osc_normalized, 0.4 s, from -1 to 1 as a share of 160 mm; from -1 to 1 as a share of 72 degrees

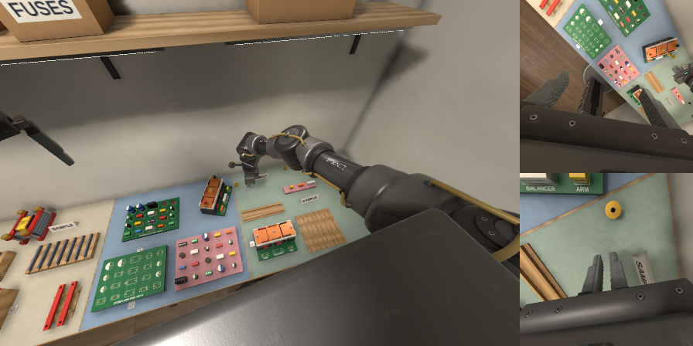R 624 -146 46, 3 9 -100, 97 -24 1, 12. L 421 291 558, 0 0 -100, 50 -87 0, 110. Base. Head -20 52. Camera 121 -25 795, 58 -21 -79, -34 -94 0

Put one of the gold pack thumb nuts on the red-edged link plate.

[0.191, 0.281, 0.041, 0.152, -0.071, -0.257, 0.32, 0.000, 0.000, 0.000, 0.000, 0.000, 0.000, -1.00, 0.000, 0.000, 0.000, 0.000, 0.000]
